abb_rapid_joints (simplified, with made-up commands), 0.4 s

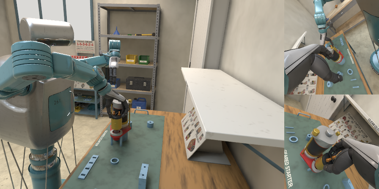R joints 129 33 -114 124 71 -51 69, 464 -52 974, -2 0 -100, 85 53 -1, 42, tips 15 18 124, 24 75 125, 5 75 125. L joints 106 65 -64 128 114 -76 -2, 375 172 1087, 0 0 -100, -33 94 0, 71, tips 16 -4 124, 24 -90 125, 7 -90 125. Torso joints 240. Base. Camera 689 -817 1327, -13 95 -30, 99 15 4
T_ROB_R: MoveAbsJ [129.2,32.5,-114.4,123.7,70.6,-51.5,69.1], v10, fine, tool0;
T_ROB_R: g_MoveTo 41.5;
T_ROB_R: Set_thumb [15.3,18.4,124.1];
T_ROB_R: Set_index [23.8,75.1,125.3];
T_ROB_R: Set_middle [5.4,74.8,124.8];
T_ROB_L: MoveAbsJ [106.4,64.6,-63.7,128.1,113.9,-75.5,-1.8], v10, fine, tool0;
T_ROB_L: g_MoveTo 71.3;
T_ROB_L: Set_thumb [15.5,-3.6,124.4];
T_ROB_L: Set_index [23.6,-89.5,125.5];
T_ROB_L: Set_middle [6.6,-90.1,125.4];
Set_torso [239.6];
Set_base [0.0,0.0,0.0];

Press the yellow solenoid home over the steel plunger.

T_ROB_R: MoveAbsJ [126.6,32.3,-115.2,124.3,66.3,-51.4,71.5], v50, fine, tool0;
T_ROB_R: g_MoveTo 26.7;
T_ROB_R: Set_thumb [20.2,61.9,106.8];
T_ROB_R: Set_index [21.2,51.3,118.4];
T_ROB_R: Set_middle [5.3,54.0,117.5];
T_ROB_L: MoveAbsJ [106.4,64.6,-63.7,128.2,113.9,-75.5,-1.7], v10, fine, tool0;
T_ROB_L: Set_thumb [15.4,-3.7,124.4];
T_ROB_L: Set_index [23.4,-89.1,125.5];
T_ROB_L: Set_middle [6.5,-90.9,125.5];
Set_base [0.0,-0.1,0.0];
